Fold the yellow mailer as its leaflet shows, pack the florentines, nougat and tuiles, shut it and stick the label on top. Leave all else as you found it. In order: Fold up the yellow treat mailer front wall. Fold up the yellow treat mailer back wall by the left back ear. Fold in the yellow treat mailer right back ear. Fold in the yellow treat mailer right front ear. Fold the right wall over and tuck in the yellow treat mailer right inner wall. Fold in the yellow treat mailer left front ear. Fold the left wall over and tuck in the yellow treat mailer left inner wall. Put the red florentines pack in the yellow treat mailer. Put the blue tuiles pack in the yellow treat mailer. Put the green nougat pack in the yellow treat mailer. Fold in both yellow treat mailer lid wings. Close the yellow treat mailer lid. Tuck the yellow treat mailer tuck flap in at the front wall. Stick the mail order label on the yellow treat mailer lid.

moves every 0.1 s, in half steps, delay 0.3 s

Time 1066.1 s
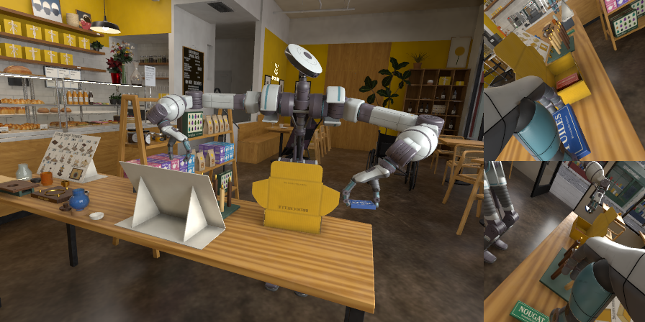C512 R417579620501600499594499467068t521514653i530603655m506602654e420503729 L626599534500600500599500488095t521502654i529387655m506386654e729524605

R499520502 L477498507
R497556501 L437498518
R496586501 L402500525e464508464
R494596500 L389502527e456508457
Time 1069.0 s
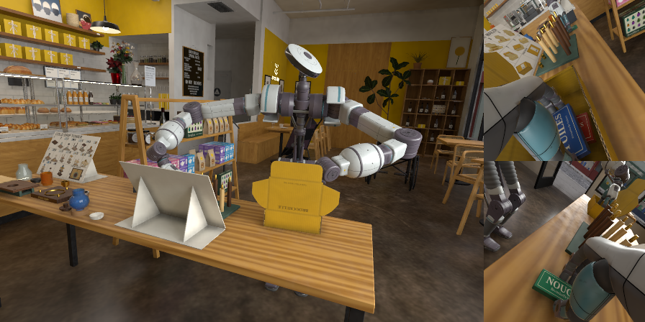C512 R416628621500600500595500467036t522529653i530584655m506585654e420523719 L561622551500600500599500488095t522502654i529387655m506386654e690541581

R501404503 Lt500501500i500499500m500499500
R499404502
R500404500 Li500499500m500499500
R500406500 Lt500500501i500499500m500499500
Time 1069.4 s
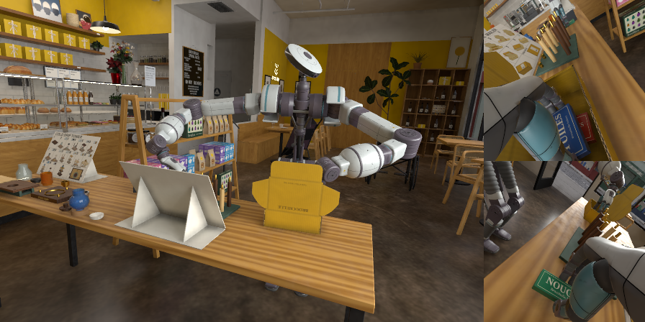C512 R416617621500600500594500467035t521528653i530584655m506584655e419517722 L560623551500600500599500488096t521502653i529387655m506386654e690541581

R503406499 L500494500t500502500i500497500m500496500
R510414495 L500462500t500506499i500492500m500491500
R523424489 L500426500t500508498m500489500
R541446480 L500402500t500506499e513454492
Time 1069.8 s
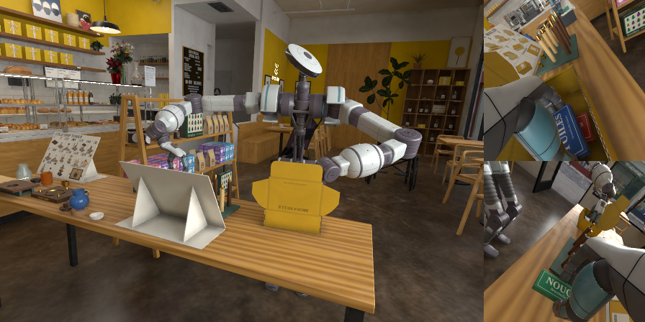C512 R416597621499600500595500467035t522528653i530584655m506584655e419509726 L561623551500600500599500488099t521504654i530385655m506385654e690541581

R557462471 L504404499t500496501i500502500m500503500e513452492
R573482460 L518414491502498501500t500491501i500505500m500509500e523456500
R587494452 L537430485503494499500t500489501m500511500
R594498448 L561448477502486501500t500496500i500504500m500504500
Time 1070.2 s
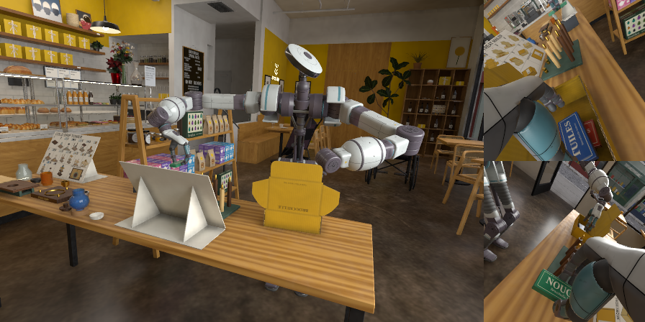C512 R420582619500600500594500467035t522528653i530584655m506584655e419505728 L561611551500600500599500488116t521512652i530377655m506374655e692536580

R596498449 L582462471500482500500t500497500i500504500m500503500
R596496449 L596472468500480500500t500501500i500501500m500501500e575474541
R598498449e500540451 L601474465500480500500t500496500i500502500m500502500e573470545
R596500449 L604474464500478500500t500499500
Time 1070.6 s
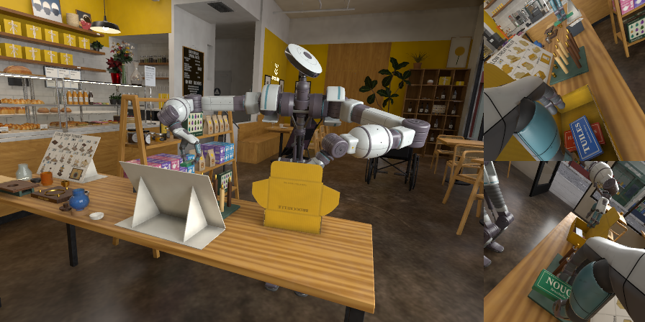C512 R436580610500600500594500467035t522528653i530584655m506584655e419510724 L567596549500600500600500493098t522501654i530382655m506384655e699528582

R594498448 L604474464501478498500i500501500
R596500449 L604476464501480498500t500497500i500503500m500502500
R596498449 L602476463500480500500t500499500i500501500m500501500e559476550
R596498449 L602476463500478500500t500498500i500502500m500501500e553474548
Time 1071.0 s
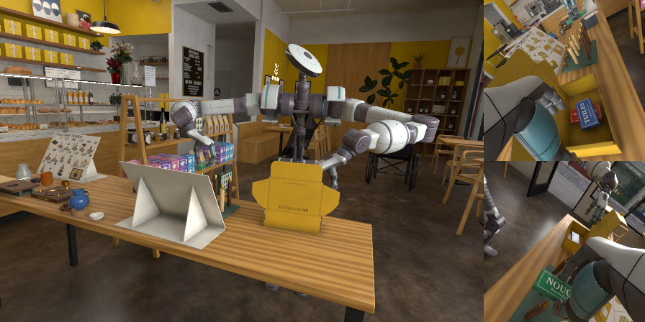C512 R456579599500600500594500467035t522528653i530584655m506584655e419519714 L587590542499600500600501507093t522499654i529385655m506385655e715523591

R596498449 L602474463500478500500t500501500i500499500m500499500e551476549
R595500451 L604476464501480498500e545480547
R594500450 L597476466500482500500e541482546
R594498448e524534419 L563484477500488500500
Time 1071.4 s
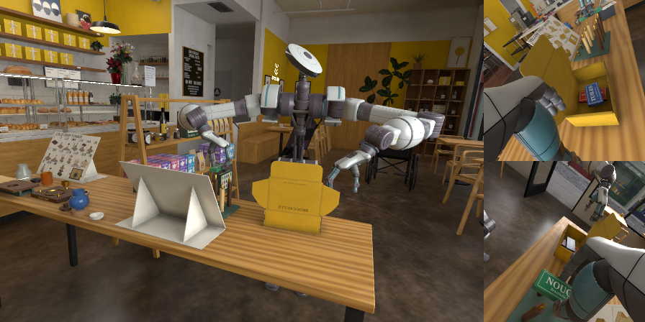C512 R476579589500600500594500467035t522528653i530584655m506584655e421529701 L608585534499600500598501522091t522498654i529387655m506387655e727519602

R596498449e529532417
R596498449e533532416
R594500448e538530416
R594504450e540530416
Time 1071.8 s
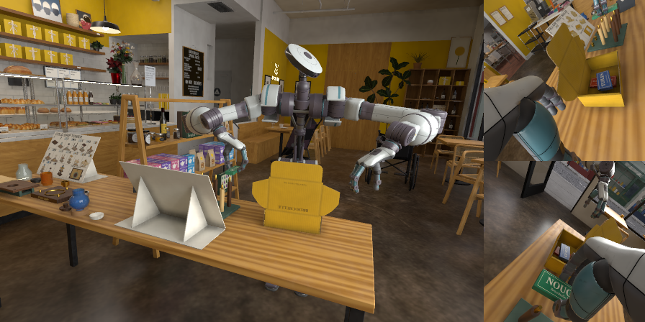C512 R495579578500600500594500467035t522528653i530584655m506584655e425538685 L626580528499600500594501534092t522498654i529386655m506386655e735515610

R595506452e542528421
R595516459e545530427
R592524460e547530432
R591538464e549532439
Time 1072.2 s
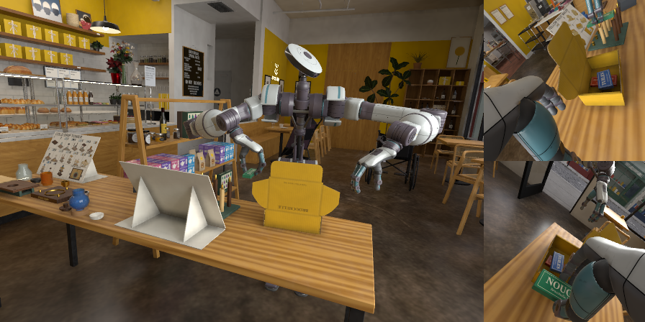C512 R514579568500600500594500467035t522528653i530584655m506584655e432544667 L626581528500600500594500534092t522498654i529386655m506386655e735515610

R590544466 L500500500
R589550469
R590554472
R588554473
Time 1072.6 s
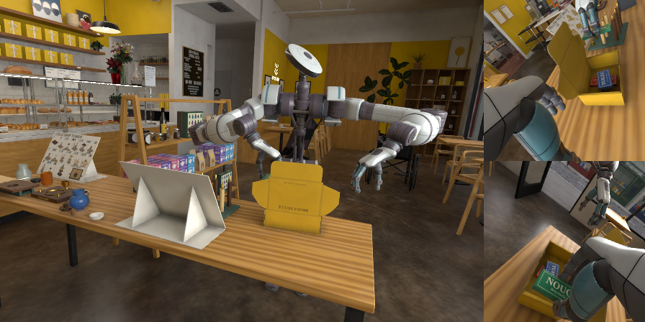C512 R533584559500600500595500467035t522528653i530584655m506584655e442550653 L626581528500600500594500534092t522498654i529386655m506386655e735515610

R581558475
R560566480
R541574487e532532488
R517582493e518530502
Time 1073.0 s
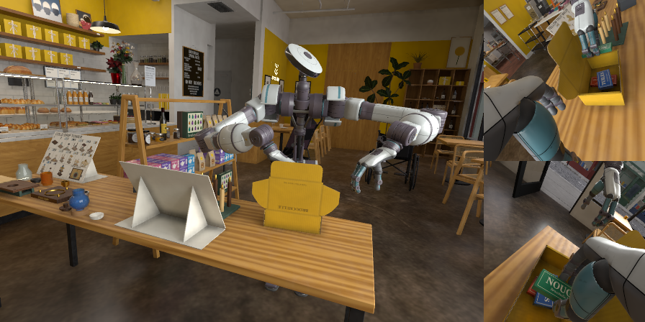C512 R551595553500600500595500467035t522528653i530584655m506584655e454557642 L626581528500600500594500534092t522498654i529386655m506386655e735515610

R505580498
R497566501
R499546502
R498524499
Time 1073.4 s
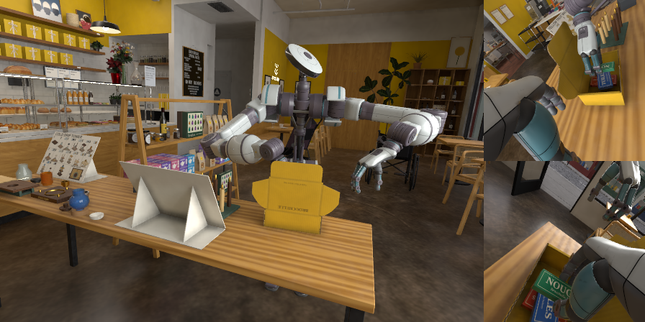C512 R561609550500600500595500468035t522528653i530584655m506584655e461564638 L626581528500600500594500534092t522498654i529386655m506386655e735515610

hold
hold
hold
hold
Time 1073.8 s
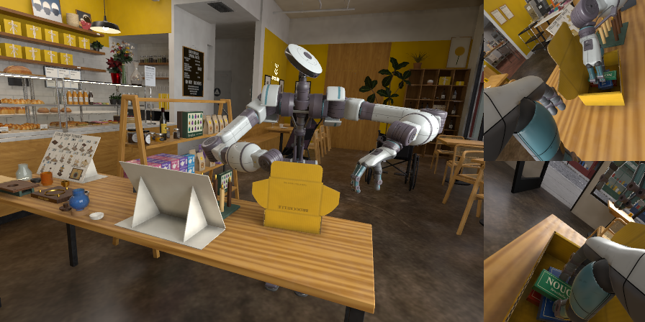C512 R561619550500600500594500467035t522528653i530584655m506584655e462568641 L626581528500600500594500534092t522498654i529386655m506386655e735515610

hold
Li500499500
Lt500504500i500495500m500497500
Rt501509498i500495498m500496498 Lt500509499i500489500m500492500
Lt500508500m500487500
Lt500507500i500491499m500487500
Lt500507499i500495499
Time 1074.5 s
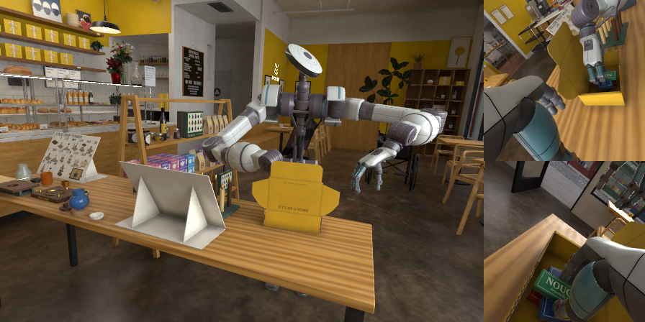C512 R561620550500600500595500467035t522529653i530584655m506584655e462568641 L626581528500600500594500534097t522501654i529383655m506384655e735515610

Lt500506499
Li500499500
hold
L497500497497506501500t500496501i500503501m500503500
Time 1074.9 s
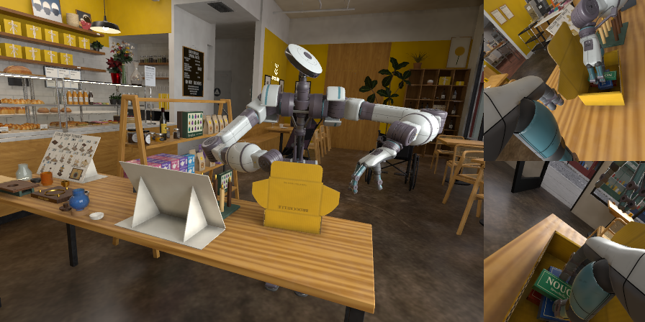C512 R561620550500600500595500467035t522529653i530584654m506584654e462568641 L626581528500600500594500534119t521511653i530371654m506370655e735515610

L494500494495520502500t500492502i500506501m500507500
R500502500t500505500i500497500m500498500 L490502492494534504500t500489501i500508500m500510500
Rt499500500i500500501m500499500 L489502490492538506500t500488501i500509500m500511500
Rt500499500i500501500m500501500 L489502490492538506500t500489500m500511500
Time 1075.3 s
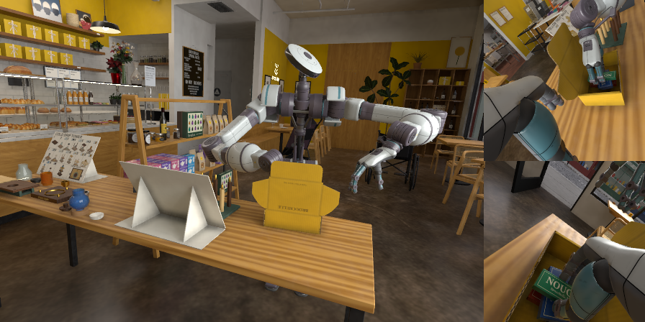C512 R561620550500600500595500467035t522529653i530584654m506584654e462568641 L626581527499600499595501531119t522512652i530373655m506371655e735515610

L491502490492538506500t500490500i500505499m500511500
R500478500t500499500i500501500m500501500 L491502490494538506500t500490500i500507500m500511500e478510478
R500438500i500501500m500502500 L491502489494538506500t500490500i500510500m500511500
R497404501t500495500i500505500m500505500 L491502490492538506500t500491500i500511500m500511500
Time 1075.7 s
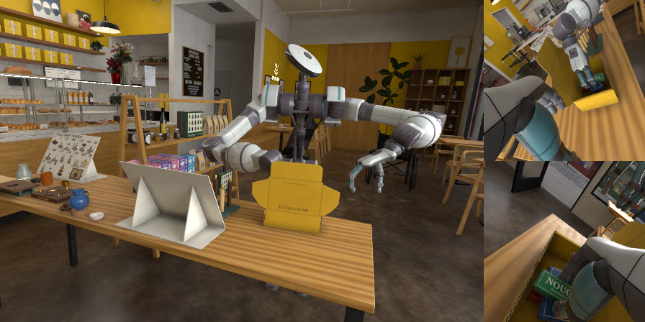C512 R561620550500600500595500467038t522527653i530585655m506585654e462568641 L624581525494600494600506505092t522497654i529384655m506385655e732518607

R490400503t500493500i500509500m500510500 L490504492492538506500t500492500i500510500m500511500
R477412507500492500500t500502500i500501500m500501500 L491502490492536506500t500492500i500509500m500511500
R458428511496482499500 L489500490492536504500t500492500i501509500m500511500
R437446518493472495500 L489502490492538504500t500491500i501510500m500505500
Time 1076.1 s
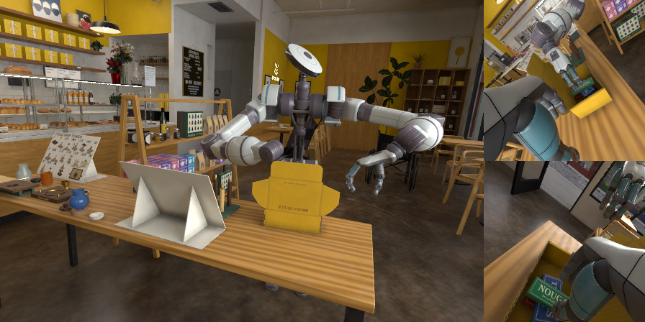C512 R560607550500600499595500467044t522524653i530589655m506589654e461564639 L621581523488599491597510478067t522485654i529396655m506399655e727521603

R418460522489466494500e450472540 L489504490492538504500t500497500i500506500m500504500e466508469
R407468525487462494500 L489502488492538506500t500497500i500505500e464504469
R402472527487462494500 L488502487492536506500t500499499i500503499
R402474527489460494500 L486504487494538506500t500495499i500505499m500502499
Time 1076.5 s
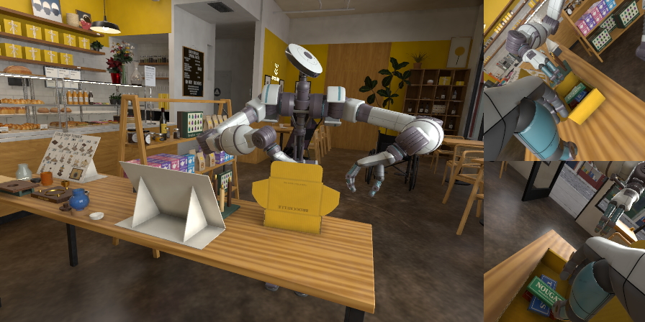C512 R551593553502600495598497481041t522527653i530588655m506589654e455558641 L619582521481598490587512452046t522476654i530408655m506410655e721524598

R400476525489460496500 L486504487492538504500t500499500i500501500m500500499
R406480520489460496500 L486504487492538504500t500499500m500499500
R413484514489462494500 L485504488492536504500
R421486502489462494500e487484508 L484504490492536504500e457500470
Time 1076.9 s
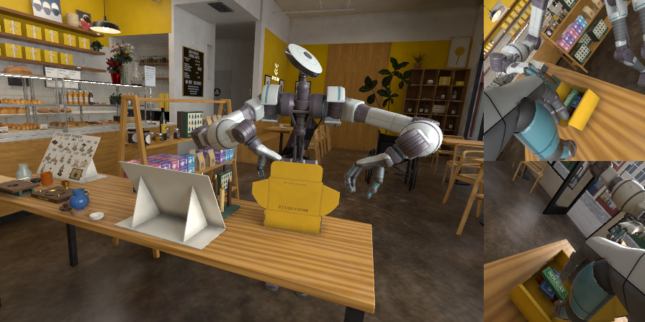C512 R532587558509599487599492508041t522527653i530588655m506588654e445554651 L616582519474596491571513430039t522473653i530413654m506413654e714526592

R425492485489462496500e497484490 L486502491492538506500e459496473
R433496468489460496500e509486474 L487504494492538506500
R439502457489460496500 L487506494492538504500
R448502454487462495500 L487506495491536501500
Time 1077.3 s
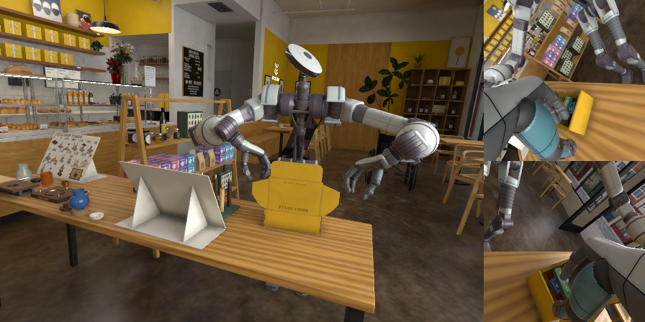C512 R515583560517597482593490535041t522527653i530588655m506588654e440551656 L613582517468594493550510414040t522472653i530412655m506411654e705528586

R456506457486462497500 L486504497487536500500
R470506464487462500500 L485504501485536499500
R487506470488462504500 L482504502486536497500
R503508478489462509500 L480506504486536497500e472488484
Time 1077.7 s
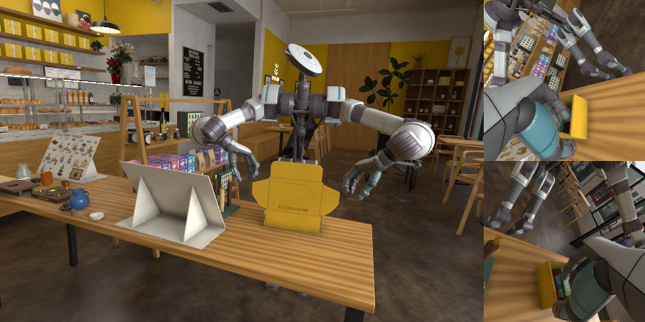C512 R503583552527594479580491560041t522527653i530588655m506588654e443549650 L611583516463593496525506403040t522472653i530412655m506411654e697528581

R517510482488460511500e516468459 L477508507486536497500
R524510487488462511500e511460463 L481506506488528498500
R527508490488462511500e507454467 L489502502494516498500
R523508495490470509500e505464474
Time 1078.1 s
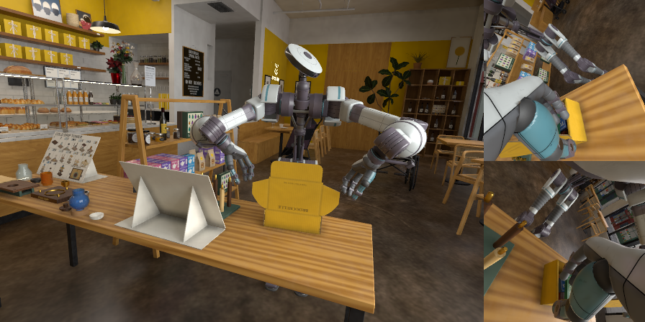C512 R501584547531593479561498579041t522527653i530588655m506588654e449547641 L607584516463593496499496400040t522472653i530412655m506411654e691527578

Re500476487
R503500499499496502500
R498498499
L499500502
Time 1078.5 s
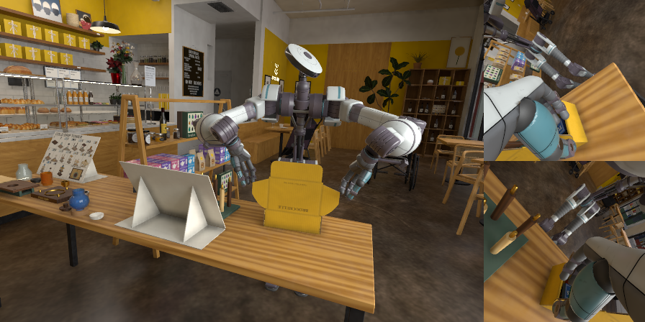C512 R506586545530593479540508591041t522527653i530588655m506588654e450539634 L605585517464593497489492401040t522472653i530412655m506411654e688526576

hold
hold
R521504495498498499500t500501500i500499500 L482506504498500499500i500501500
R540510488497496501500t500505499i500497499m500499500 L459510509498502499500t500496499i500504499m500501499
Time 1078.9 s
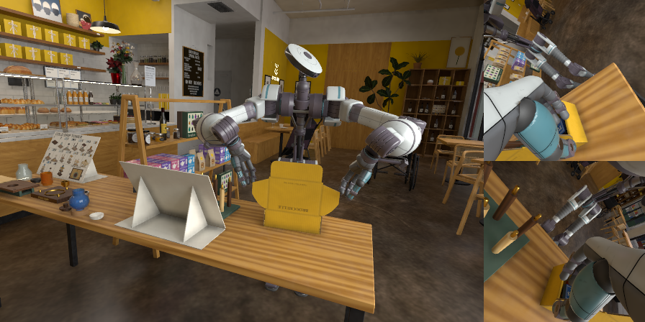C512 R506586545530593479540508591041t522527653i530588655m506588654e450538634 L605585517464593497489492401040t522472653i530412655m506411654e688526576

R552514484t500502500i500498500 L445514513498504499500t500499500i500501500m500501500
R548512485499496502500t500503500 L450512510498504499500t500498500i500502500
R530508492t500506499i500496499m500498499 L468508508t500494499i500504499m500502500
Rt499500500i500499500m500499500 L488502504499502502500t499500500i500499500m500501500
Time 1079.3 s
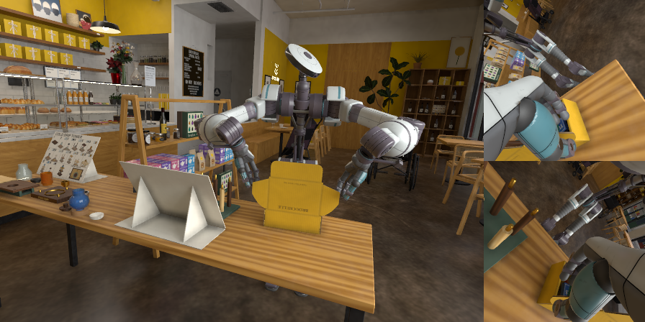C512 R511587544530593479538509592037t522530653i530586654m506588654e452539632 L600586518464593496488492401037t522471653i530415654m506412654e687527575

R500498500i500501500 Li500498500m500501500
Rt500499501i500501501 Lt500502501i500499501
Rt500504500i500496500m500496500 Lt500497500i500504500m500504500
Lt500496500
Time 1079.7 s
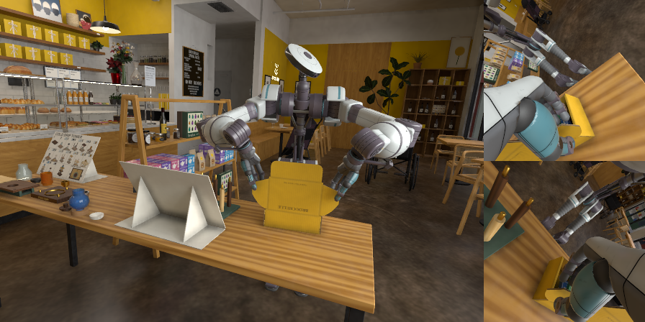C512 R516588542529593479537509592033t522532653i530584654m506587654e456540629 L594588519464593496486491401033t521468652i530416654m506413654e683528574

Rt500505500i500495500m500495500 Lt500496500i500505500m500504500
Rt500504500i500496500m500496500 Lt500496500i500504500m500504500
Rt500504500i500496500m500496500 Li500504500m500504500
Rt500504500i500495500m500496500 Lt500497500i500505500m500504500
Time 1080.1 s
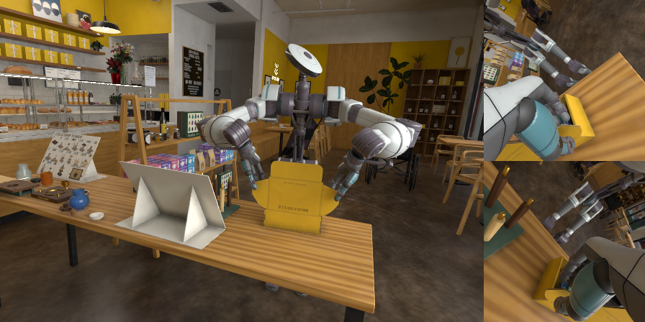C512 R516588542530593479537509592027t521535653i530581654m506583654e456540629 L594588520463593496486491401029t521467653i530418654m506417654e683528574

Rt500504500i500496500m500496500 Lt500497500i500505500m500504500
Rt500504500i500495500m500496500 Lt500496500i500505500m500504500
Rt500504500i500495500m500496500 Lt500496500i500505500m500505500
Rt500504500i500495500m500496500 Lt500496500i500505500m500505500
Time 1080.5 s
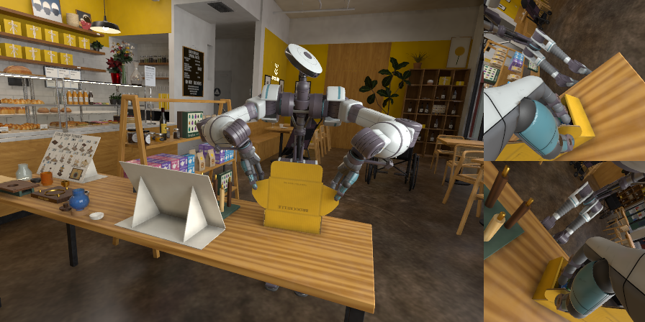C512 R516588542530593479537509592017t522540653i530576655m506578654e456540629 L594587520463593496486491401020t522463653i530424655m506421654e683528574

Rt500504500i500495500m500495500 Lt500496500i500505500m500505500
Rt500504500i500495500m500495500 Lt500496500i500505500m500505500
Rt499505500i500495500m500495500 Lt500496500i500506500m500499500
Rt499502500m500495500 Lt500496500m500498500
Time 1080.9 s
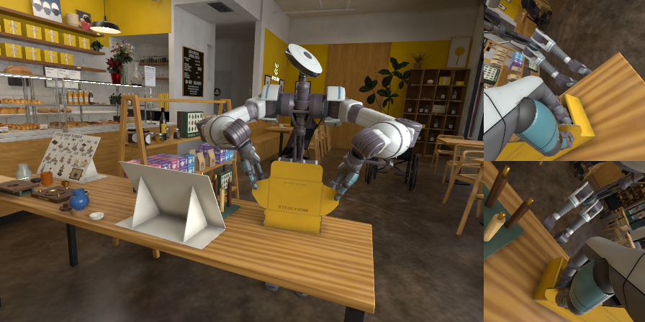C512 R516588542530593479537509592007t522544653i530570655m506573654e456540629 L594587520463593496486491401010t522458653i530430655m506427654e683528574

Rt500499500i500500499m500495500 Lt499496500i500502499
Rt501508497i500495498m500499499 Lt500497499i500504498m500502499
Rt501515495i500491497m500498498 Lt501491497i499508497m500505499
Rt502520493i499488496m500497497 Lt502485494i499512495m500507497
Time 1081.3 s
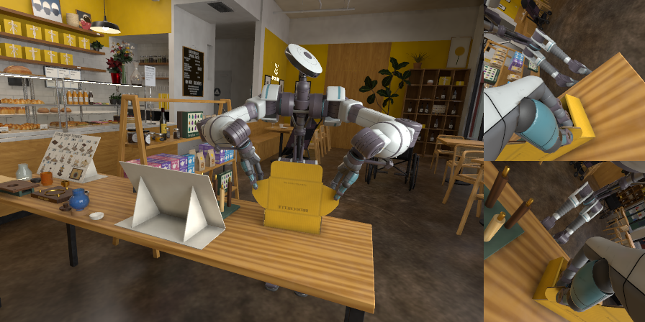C512 R516588542530593479537509592001t521546654i530566655m506568655e456540629 L594587520463593496486491401004t522455653i530434655m506427655e683528574

Lt502484494i499513495
R501500503500502500500m500495498 L500500500500498500500m500505498
R502500507501510498500 L502498507500490500500
R504500512499520496500 L502498513501480503500e531498513
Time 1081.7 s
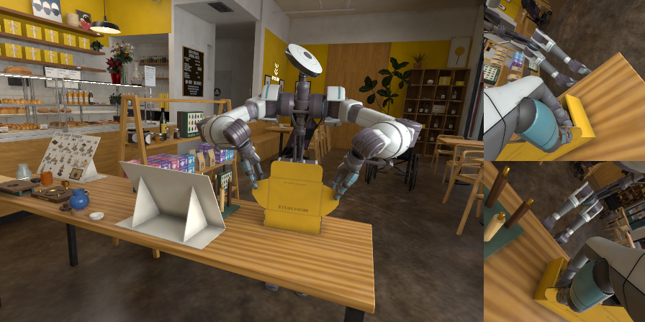C512 R516588542530593479537509592000t522547653i530565655m506568654e456540629 L594588520463593496486491401000t522453653i530435654m506431653e683528574

R507500517499528496500 L502498518501472503500
R510500520499532496500 L502498520503468503500
R511500518499532496500e470508538 L498498523503468503500
R513500517501532496500 L498498523503468503500
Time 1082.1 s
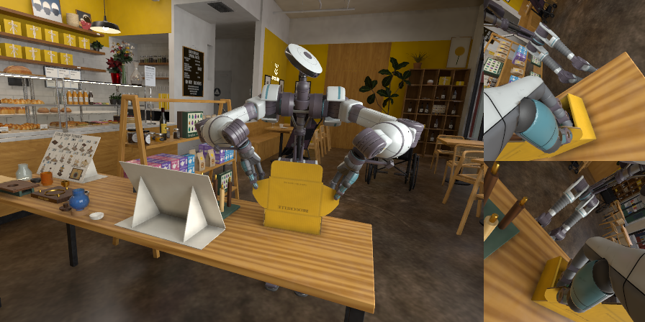C512 R517588543529593476546509589000t521547653i529565655m505568654e454541631 L595588521463593493496491400000t521453653i529436654m505432653e686528575

R514500515501532496500 L495498520501468503500
R516498516501532496500 L493498521501468503500
R516498514501534496500 L490498522503466503500e539500522
R519500513502538494500 L490498522505462504500e540500525
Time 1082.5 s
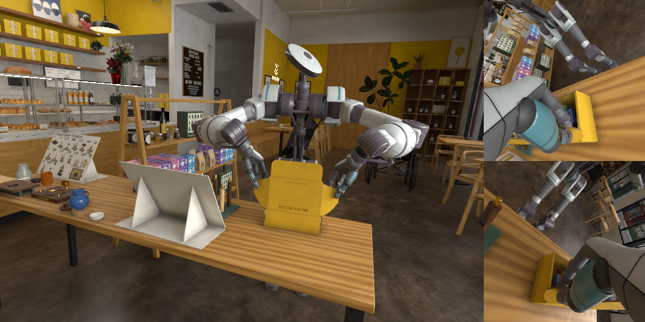C512 R518588547524593471565507576000t521547653i529565654m505568654e448543639 L595587525465593487518493402000t522454653i529436654m505432654e694530580

R521500512502540494500 L489498519505460504500e538500524
R522500510504540495500 L487498519505458504500
R522500510504542495500 L485498518506460502500
R521500507503542497500 L486498516506460502500
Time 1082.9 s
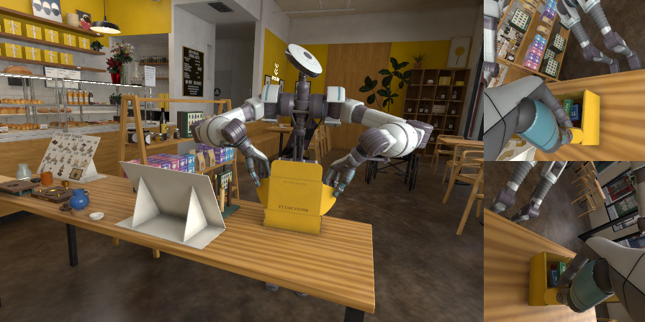C512 R521588549518593467582505557000t522547653i529565655m505567654e444545646 L594587529468593480543495410000t522454653i529436654m506432653e702530584

R521500507503540497500e484498526 L484498516504460501500
R521498505503540497500e486496523 L486498516504460501500
R524498504503540497500e489498519 L485498514504460501500
R523500502503540497500e492500516 L483500513504460501500
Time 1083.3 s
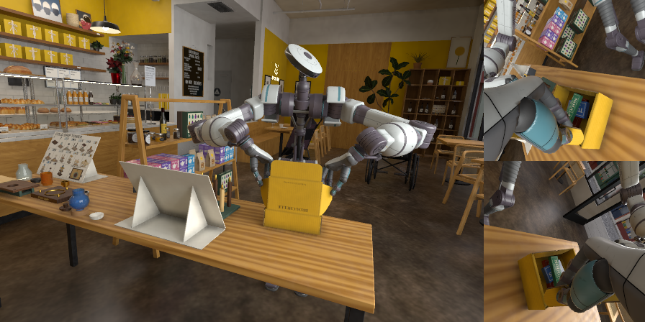C512 R525588551509593465595502531000t522547653i529565655m505567654e441546652 L591587532475593475567498426000t522453653i529436654m506433653e708530588

R522500499503540497500 L482498511504458501500
R522500499503540499500 L480498510504460499500
R523500500503540499500 L480498510504460499500
R522500497503540499500 L478498507504460501500e504488499
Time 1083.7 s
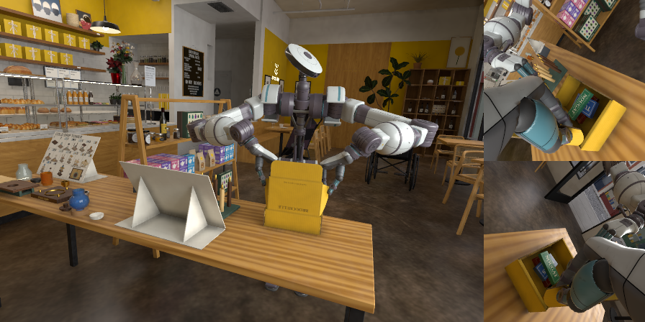C512 R529588552501594467600500503000t521547653i529565655m505567654e439545655 L588587534483594471585500448000t522453653i529436654m506433653e713529591

R523500495496538492500 L478498507500462511500e514494509
R523502493489534483500 L478500507497466520500
R523502493482532479500 L477500505495468526500
R522502493482530479500 L476500502495470526500
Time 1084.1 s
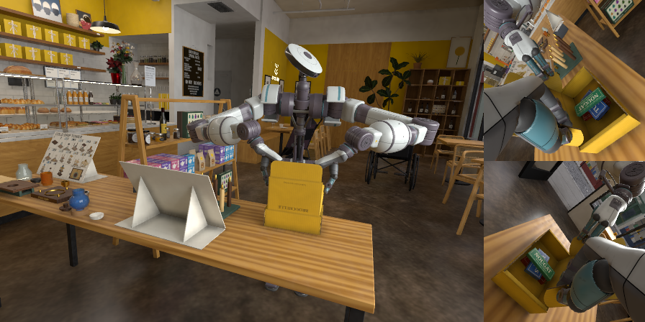C512 R533588551493595470597499475000t521547653i529565655m505567654e438546656 L584587536491595470597501474000t522453653i529436654m505433653e714527592

R516502491485526482500 L479500499497476522500
R510504489488520485500 L485500499498480518500
R510504491489516488500 L488500498499484516500
R510504491491516489500 L488502498497484514500
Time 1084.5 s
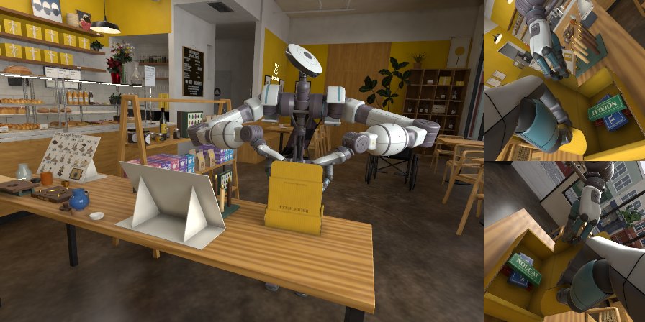C512 R538588549498592461588483455000t521548653i529566655m505566654e438551661 L579587536483592465599516496000t522453652i529436655m506433653e718530596

R508504490491516489500 L489502496497484514500t501484495m501501500
R506502489491516489500 L489500496499486515500
R508504490491514489500 L487500495499486516500
R508504490491514489500 L489502496499486515500
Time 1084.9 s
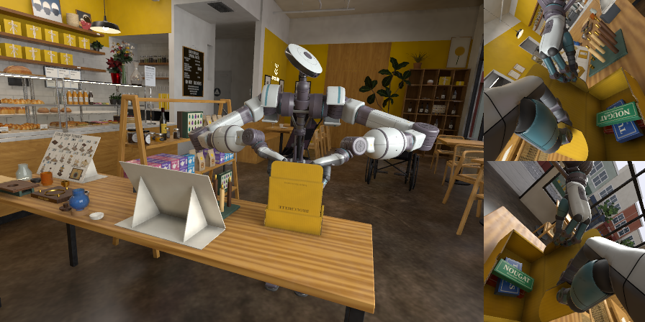C512 R540588547500590456579473445000t522548653i529566655m505566654e440558665 L577587535478590462596527508000t522453652i529435655m506433653e719534599

Rt501517494i500486494m501497498 L492502499499490510500
hold
R501500498498500499500 L496500499
hold
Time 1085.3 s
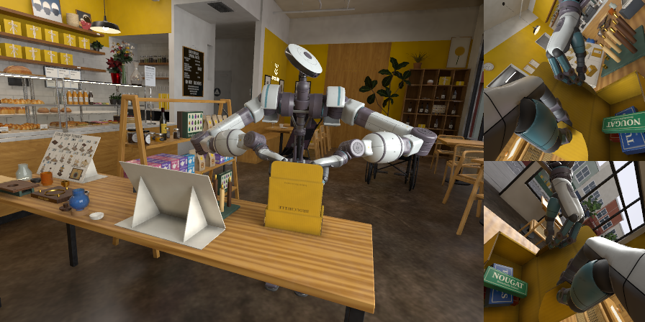C512 R541588545502587451571464439000t521548653i529567655m505566654e443565668 L575587534474587459592536518000t521453653i529434655m506433653e720541601

hold
R498500506506486508500t501509497i500493497m500498499 L506498506500514489500t501492498i500507498
R494500513511474518500t500499500i500499500m500499500 L514498509501526479500t499500500i500501500m500501500
R486496516514468522500i500501500m500501500 L519494507500532475500t500501500i500500499m500499500
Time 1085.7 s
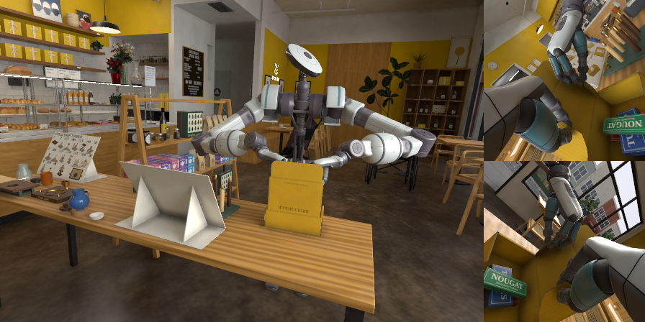C512 R541588545502587451570464438000t521548653i530567655m506567654e443566669 L575587534473587458591537519000t521453653i529434655m506433653e720543602

R483502518516466522500 L521500507503532473500i500499500m500498500
R480500514516466522500t500500499i500501500m500502500 L522498503504532472500t500500499
R479498512518468521500t500499500i500502500 L523498502505532472500i500498500m500498500
R478498509518468521500t500495500i500505500m500505500 L524500498505532472500t500504499i500495499m500495500
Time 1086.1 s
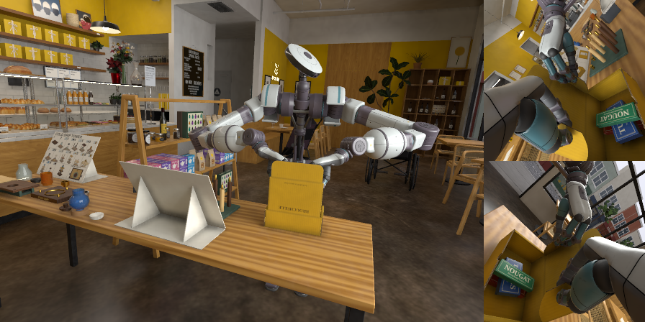C512 R539588548499590457582476449002t521546653i530568655m506567654e440557665 L578587536479590462597524503002t521456653i530434655m507433653e720533599

R477496507517470519500t501491500i500510500m500508500 L525498494507532475500t501509500i500486501m500491501
R472490507512480513500t501487500i500512500m500511501 L530490492504522482500t501514500i500486500m500488501
R465480509508494503500t501487500i500512500m500512501 L533480490505508493500t501515501i500487500m499488501
R465470509507508492500t500492500m500509500 L532470492511492504500t500508500e519482513
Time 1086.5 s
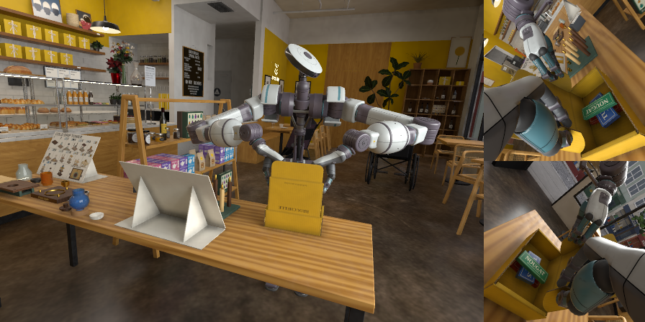C512 R535588551494594466594494467008t521542653i530571655m506571654e438548659 L583587536488594467598506482008t521458652i530430655m506429653e717527594

R470464507513520481500t500498500 L528464493519480511500t500501500
R476466502517526476500 L525466490525474513500t500497500i500499500
R478472501517526474500 L520472490527474514500t500499501i500499500m500498500
R481476500516526474500t500497500i500504499m500504500e485492524 L519476488527474514500t500503501i500495500m500495500
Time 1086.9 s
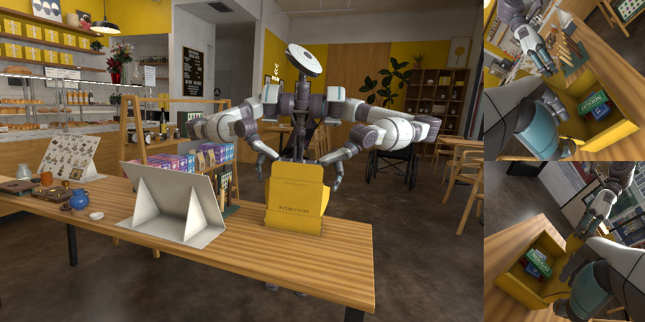C512 R529583553496596471595495469034t522529653i530584655m506584654e436543659 L589583535490596473598505480037t522472653i530415655m506416655e718524594

R477480498516526474500t500496500i500505499m500505500 L519480488526474516500t500504500m500495500
R475488498516526474500 L519490488526474516500
R473494497516526474500i500502500 L522494484526474516500
R472502495516526474500t500499500 L524500481526474516500
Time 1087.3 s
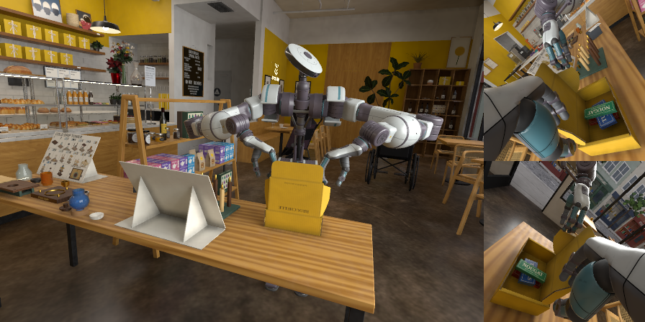C512 R525578553509598482585483450038t522529653i530587654m506587654e433542664 L593577533484598489599516501040t521472654i530412655m506412655e722522597

R470506494516526474500 L524506479526474516500
R472510495516526474500 L521510482526474516500
R470510494516526474500 L522510480526472516500e514502515
R472510496515526476500 L523510483527474514500
